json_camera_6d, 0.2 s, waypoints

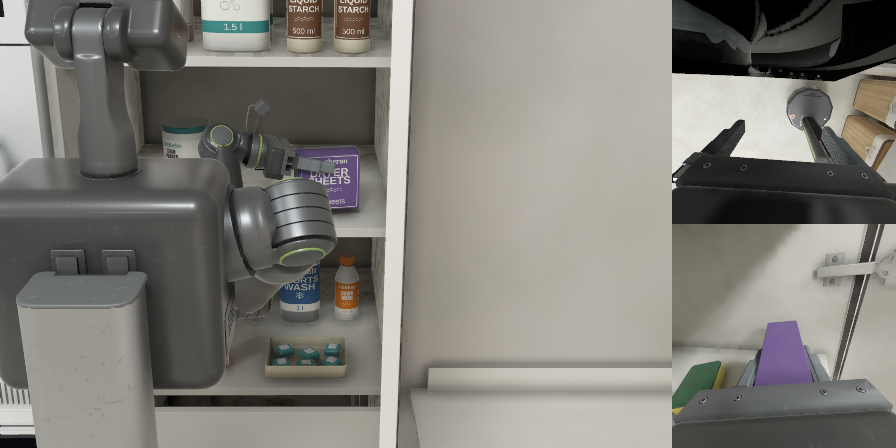R -21 -117 1594, 95 15 28, 22 34 -91, 49. L -610 9 1343, -1 94 35, 100 0 1, 110. Camera 1788, 1 -94 -35
{"right": {"position": [-0.021, -0.117, 1.594], "rotation": [0.234, -0.927, -0.293, 0.216, 0.344, -0.914], "gripper": 0.049}, "left": {"position": [-0.610, 0.009, 1.343], "rotation": [-0.014, -0.346, 0.938, 1.000, 0.001, 0.015], "gripper": 0.110}}

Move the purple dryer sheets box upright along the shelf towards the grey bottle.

{"right": {"position": [0.010, -0.121, 1.605], "rotation": [0.229, -0.934, -0.274, 0.300, 0.335, -0.893], "gripper": 0.047}, "left": {"position": [-0.610, 0.009, 1.343], "rotation": [-0.014, -0.347, 0.938, 1.000, 0.002, 0.015], "gripper": 0.110}}
